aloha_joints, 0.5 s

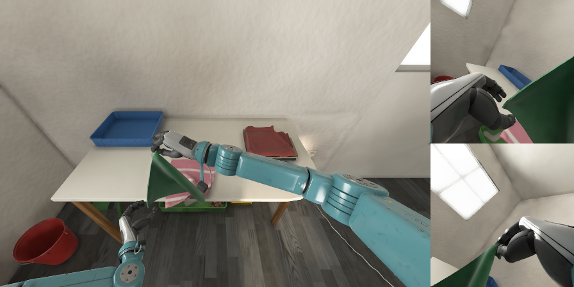R joints 60 15 -78 90 -3 -1 62, 466 175 364, 28 77 -57, 20 54 82, 0, tips 15 47 121, 21 55 126, 6 54 124. L joints 20 48 -84 112 131 88 11, 391 243 153, 88 -32 -34, -34 -94 0, 42, tips 15 -18 124, 21 -75 125, 4 -75 125. Torso joints 448. Base. Head 0 42. Camera 113 0 712, 74 0 -67, 0 -100 0
[0.354, 0.836, -1.465, 1.950, 2.282, 1.536, 0.185, 0.44, 0.015, -0.018, 0.124, 0.021, -0.075, 0.125, 0.004, -0.075, 0.125, 1.043, 0.260, -1.354, 1.571, -0.054, -0.022, 1.077, 0.00, 0.015, 0.047, 0.121, 0.021, 0.055, 0.126, 0.006, 0.054, 0.124, 0.448, 0.000, 0.000, 0.000, 0.000, 0.734]

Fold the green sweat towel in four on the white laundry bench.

[0.386, 0.812, -1.437, 1.908, 2.319, 1.494, 0.168, 0.43, 0.015, -0.018, 0.124, 0.021, -0.075, 0.125, 0.004, -0.075, 0.125, 1.045, 0.261, -1.355, 1.570, -0.054, -0.020, 1.077, 0.00, 0.020, 0.076, 0.104, 0.019, 0.030, 0.112, 0.005, 0.044, 0.118, 0.448, 0.000, 0.000, 0.000, 0.000, 0.735]
